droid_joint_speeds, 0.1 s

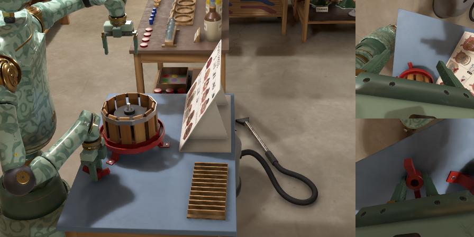R joints 19 44 -37 129 90 -131 -63, 324 -233 814, 1 -1 -100, 27 96 -1, 35. L joints 99 57 -78 121 -127 125 104, 407 243 1057, 0 0 -100, 99 -12 0, 110. Torso joints 322. Base. Camera 602 -1648 1915, 1 85 -53, 100 -4 -4

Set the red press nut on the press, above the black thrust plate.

[0.02, 0.01, -0.01, 0.01, 0.03, -0.01, 0.02, 0.77, 0.00, 0.00, 0.00, 0.00, 0.00, 0.00, 0.00, 0.00, 0.000, 0.000, 0.000, 0.00]
